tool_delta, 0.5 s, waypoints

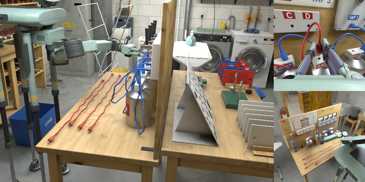R 66 368 1594, 90 11 -41, -41 -2 -91, 17. Base. Camera 1458, 1 36 93, 100 -3 0

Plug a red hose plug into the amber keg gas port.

R484500502500501499483 B500500500
